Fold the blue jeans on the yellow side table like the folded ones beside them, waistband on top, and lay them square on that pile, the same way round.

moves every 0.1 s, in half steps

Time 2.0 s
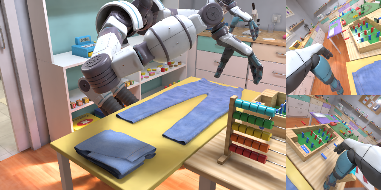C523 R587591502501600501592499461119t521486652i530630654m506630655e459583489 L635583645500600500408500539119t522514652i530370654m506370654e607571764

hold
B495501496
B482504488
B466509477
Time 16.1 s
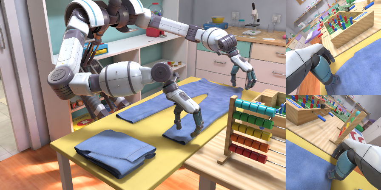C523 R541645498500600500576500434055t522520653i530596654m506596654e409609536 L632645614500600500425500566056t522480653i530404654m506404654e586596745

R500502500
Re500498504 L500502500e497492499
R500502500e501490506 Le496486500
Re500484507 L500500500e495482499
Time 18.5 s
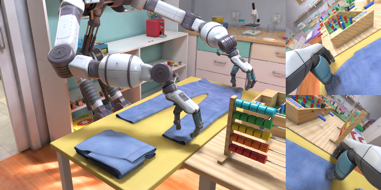C523 R541646498500600500576500434055t522520653i530596654m506596654e410587545 L632646614500600500425500566056t522480653i530404654m506404654e578574742

hold
R502510499 L502510499
R503524498 L503524501
R505530497 L502530499
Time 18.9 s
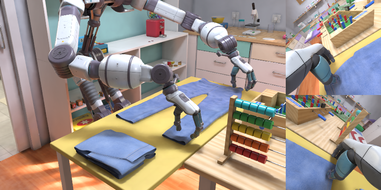C523 R542648498500600500576500434055t522520653i530596654m506596654e410587545 L632648614500600500424500566056t522480653i530404654m506404654e578575741

R504526495 L503526498
R502522496 L502520496
R501522497 L502520499
R502516499 L502516499
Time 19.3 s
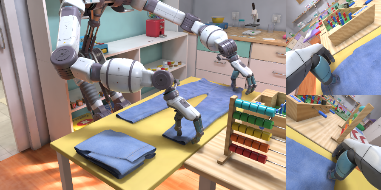C523 R542653497500600500575500434055t522520653i530596654m506596654e412589546 L633653614500600500424500566056t522480653i530404654m506404654e577577740

R502514499 L502514499
R502512499 L502512499
R502510499 L501510502
R502506499
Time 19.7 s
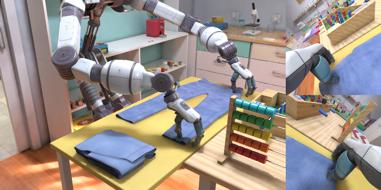C523 R543655497500600500575500434056t521520653i530596654m506596654e413590547 L633656614500600500424500566056t522480653i530404654m506404654e577578739

R500508500 L502502499
L501502497
Rt500501501
Ri499499500
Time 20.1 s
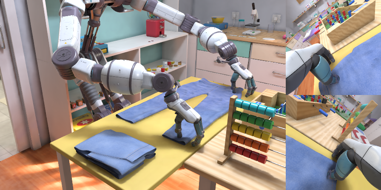C523 R543655497500600500576500434056t521520653i530596654m506596654e413590547 L633656614500600500424500566056t522480653i530404654m506404654e576579739

hold
Rt501501500
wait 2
L503500498
hold
L501500497
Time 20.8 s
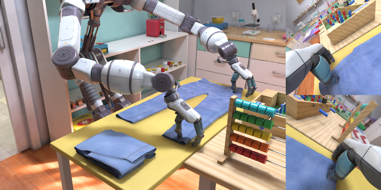C523 R543655497500600500576501434055t521520653i529595654m506596654e413590547 L633656614500600500424500566056t522480653i530404654m506404654e577579739

hold
hold
L500502500m500499500
R498508501t501506500i500497500m500498500 L498504501t500494499i500503500m500501500
R497506502t500502500i500499500m500499500 L497506502t500499500i500501500
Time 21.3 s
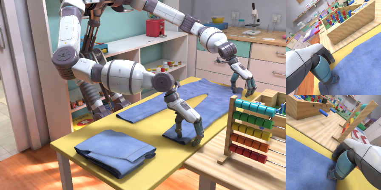C523 R543655497500600500576501434053t521521653i529594654m506595654e413590547 L633657614500600500424500566053t522478653i530406654m506404654e576579739

R495506503t500505500i500496500m500496500 L497506502t500496500i500504500m500504500
R495506503t501505500i500496500m500495500 L499504503t500496500i500504500m500504500
L498504504i500504500m500504500
R497506502t500504500i500496500m500495500 L498504504t500497500i500504500m500504500
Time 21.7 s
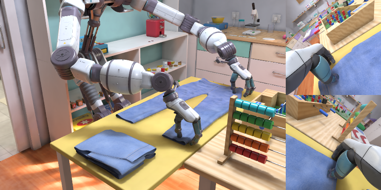C523 R542655497500600500576500434045t521525653i529590654m506590654e412590547 L632657615500600500424500566045t521474653i530410654m506409654e576579740

R497506502500500500500t500504500i500496500m500495500 Lt500497500i500504500m500504500
R497508502t500504500i500496500 L499504503t500497500i500504500m499504500
R497506502t500504500i501496500m500496500 L498504504t500497500i500504500m499504500
R497506502t500505500 L498504504t500496500i500503500m500504500
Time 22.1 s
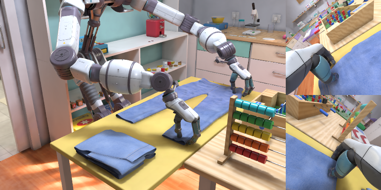C523 R541655498500600500576501434036t521528653i530585654m506585654e411590547 L631657615500600500424500566037t522472653i530415654m505414654e576579741

R497506502t500505500i500496500m500496500 L497504502i500504500m500504500
R497506502t500505500 L497504502t500497500m500504500
R497508502t500505500i500496500m500496500 L498504504t500496500i500504500m500504500
R497508502t500506500 L498504504m500504500
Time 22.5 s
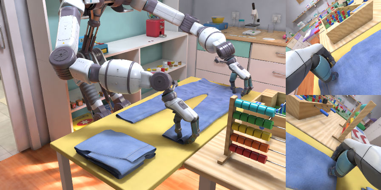C523 R540655499500600500576501435028t521532654i530581654m506581654e410590546 L631657616500600500424500566028t522468653i530419654m506419654e576579742

R497508502t501510498i500495499m500498499 L498504504t500496500i500504500m500504500
R497508502t502521494i500488497m500494498 L497504502t500496500
R496508500t503530490i499482494m500490497 Li500504500m500504500
R496506500i499485495m500491497 L498504501t499496500
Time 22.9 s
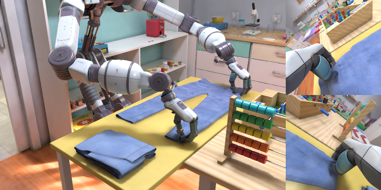C523 R540656499500600500576500435001t523551649i529571652m506573652e409590547 L630657616500600500424500565021t522464653i530423654m506423654e576579743

Rt502516494i500489496m500493498 L497504502i500504500m500504500
R497500502t502516494i500488496m500495499 L496504505t499496500i500505500m500504500
R495500503i500487496 Lt499495500m500504500
R495502503t502517493i499485495m500495499 L497504502i500505500m500504500
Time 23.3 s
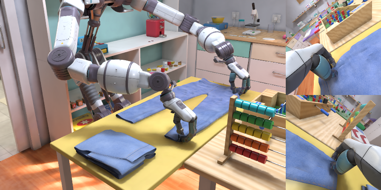C523 R539656500500600500576500434000t523551650i530571653m506569652e408590547 L629657617500600500424500565012t522460653i530427655m506428654e576579743

R497502502t502518493i499484495m500495499 L497504502t499495500i500505500m500505500
Rm500495498 Lt500495500i500505500m500505500
Rt502520492i500483494m500494498 Lt500495500i500506500m500505500
Lt500494500i500506500m500505500
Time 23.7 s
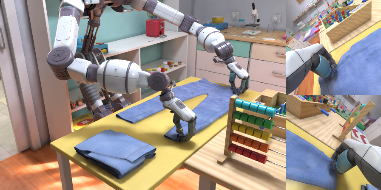C523 R539655500500600500576500434000t523551650i529571654m506568652e407590546 L629656617500600500424500565005t521457654i530432655m506433654e576579744

Rt502521492i500482493 L501506502t500493499i500507499m500505500
Rm501494498 Lt500492499i500506499m500505500e503494501
Rt502522491 Lt501486496i500510497m500504498
Ri498481493 Lt502475491i499518493m501507496
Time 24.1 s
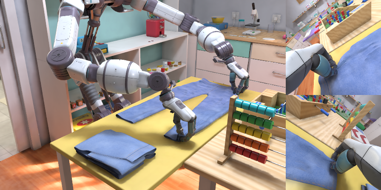C523 R538655500500600500575500434000t523551651i531571654m506567653e407590546 L629656617500600500424500566000t522455654i530437655m506438654e576578744

Rm500493497 Lt504465485i498524489m501510494
R500504500
Rt502523490i500480492
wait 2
R500500500 L501502502
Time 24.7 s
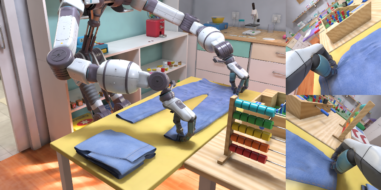C523 R539655500500600500576500434000t523551651i530570654m506566653e407590546 L629656617500600500424500565000t522454654i531437655m506441653e576578744

R498494501 L501496502
R498486501t502524490 L499488503
R497478502 L498478504
R496470505 L496470505
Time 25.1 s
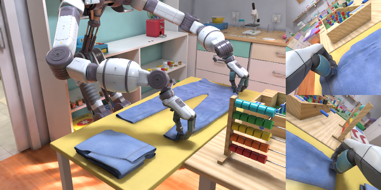C523 R538653501500600500576500434000t523551651i530570654m506566653e406589546 L628654618500600500424500565000t522453654i531437655m506441653e577578745

R496468505m501493497 L496468505
R497470502 L496472505
R497474502 L497476502
R497482502 L498482501
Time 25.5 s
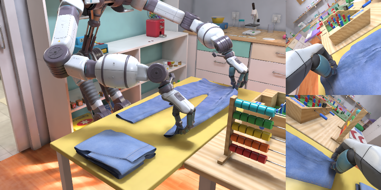C523 R537647501500600500575500434000t523551651i530570654m506565653e405586544 L627648618500600500424500565000t522453654i531437655m506441653e577576747

R498488501 L499486503
R500494500 L499494503
hold
hold
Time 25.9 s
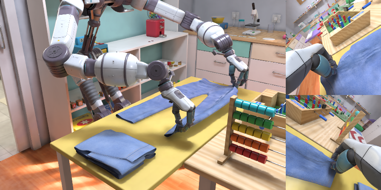C523 R537645502500600500576500434000t523551651i530570654m506565653e404586544 L627646619500600500424500565000t522453654i531437655m506441653e577575748

hold
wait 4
R498496501 L498496501
R495492503 L497492502
R493484504e491502501 L496486505499500498500
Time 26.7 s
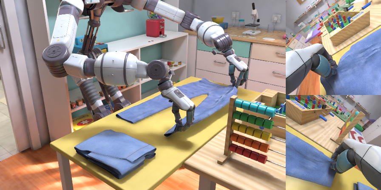C523 R537644502500600500576500434000t523551651i530570654m506565653e404585544 L627645619500600500424500565000t522453654i531437655m506441653e577575748

R490478506499500498500 L495482507498500497500
R487470510 L491476508498500497500
R481466511497500499500 L487470510498500497500
R478464515 L485468513498500497500e503482526
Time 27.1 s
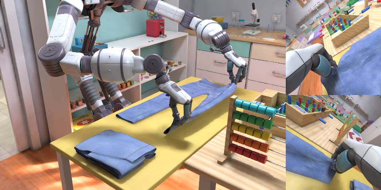C523 R534638504501600499576499435000t523551651i530570654m506565653e400584543 L625640621503600498424503565000t522453654i531436655m506441653e577574751

R476464518499500498500 L482468517498500497500
R474462522 L479466519496500498500
R468464525499500498500 L475468521495500496500
R463464528498502497500 L472468523494502494500
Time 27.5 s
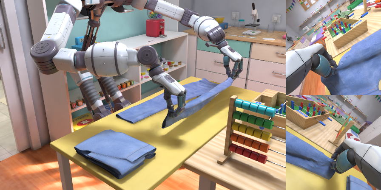C523 R528630509503600498575496434000t523551651i530570654m506565653e393581542 L620633625506600495425508565000t522453654i531437655m506441653e577571758

R461468532498500497500 L469468527494502494500
R457472537496500498500 L466470529493500492500t503467486
R453474539496500498500 L462472531493500492500
R451478542497500495500 L460478535493500492500
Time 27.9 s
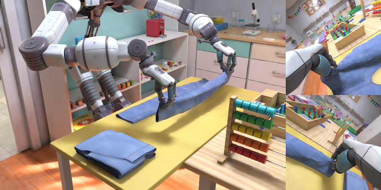C523 R520625516505600495575493434000t523551651i530570655m506565653e381577542 L614628630510599491425514565000t522453654i531437655m506441653e575569768

R449482543497500495500 L460480535492500491500e485488550
R449490543498500497500 L460490535492500491500e484488548
R452496541498500497500 L462496534493500492500
R454504540498500497500 L462502534494500494500
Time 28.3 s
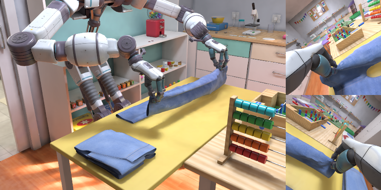C523 R509623526509599492575488435000t523551651i530570655m506565653e369571543 L605625638517597485426523564000t522453654i531437655m506441653e572567778

R453506539496500498500 L463502533495500491500
R455508538 L464502530495500491500
R458510536499500498500 L468504528494500494500
R464512530498500497500 L471506526495500496500
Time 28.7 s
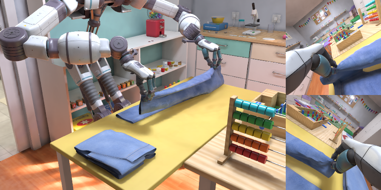C523 R500624533511599490574485435000t523551651i530570655m506565653e359566545 L599626644523595480428530562000t522453654i531437655m505441653e568568786

R468512528 L474508522497502495500
R473512525499500498500 L476506518497502495500
R478512517499500498500 L482506517498500497500
R485508513 L488504511
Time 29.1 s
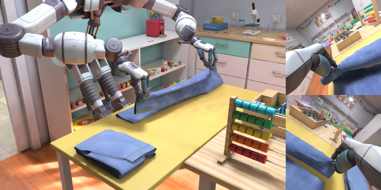C523 R494627538513599489574483435000t523551651i530570655m506565653e354563546 L594627647525594478429533562000t522453654i531437655m505441653e565568791

R491506508 L494504506499500498500
R495502503 L498502504
hold
hold
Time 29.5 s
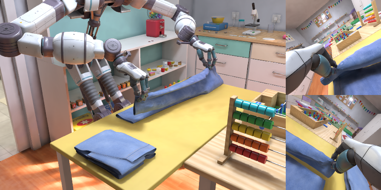C523 R494627539513599489574483435000t523551651i530570655m506565653e353562546 L594627648526594478429534562000t522453654i531437655m505441653e564568792

hold
hold
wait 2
R497502502499498498500 L498502504499500498500
R490504506496496498500 L492504507496502498500
